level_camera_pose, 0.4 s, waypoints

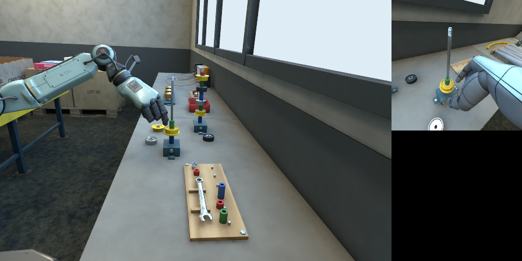R -120 263 806, 32 89 32, 70 0 -71, 33, tips 19 20 149, 20 91 150, 8 52 87, -13 48 79. Camera 394, 2 35 94, 100 -5 0
R470566452532589532570500429033t500500500i500500500m500500500r500500500

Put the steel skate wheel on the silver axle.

R457579464535589529564500423056t500484500i500516500m499500502
